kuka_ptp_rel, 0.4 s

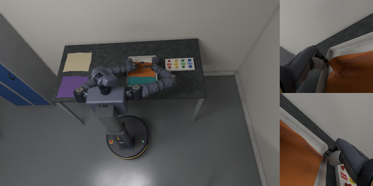R joints 66 67 -95 101 7 -38 83, 603 -372 58, 34 -9 -94, 94 -1 34, 0, tips 14 39 125, 17 52 126, 7 45 62, -10 43 56, -22 42 51. L joints 66 -16 -95 57 14 -93 105, 604 -115 58, 31 15 -94, -85 -40 -34, 0, tips 8 -41 125, 17 -50 125, 6 -45 63, -10 -43 56, -22 -42 51. Torso joints 750. Base. Camera -626 -380 1734, 46 9 -88, 1 -100 -9

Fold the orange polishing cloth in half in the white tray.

R: PTP_REL {A1 -3.28, A2 1.35, A3 0.27, A4 2.28, A5 -5.06, A6 -0.85, A7 4.06}
L: PTP_REL {A1 -4.44, A2 1.17, A3 1.83, A4 3.36, A5 -5.26, A6 -2.50, A7 0.20}
SET_torso({t1 -1.6})
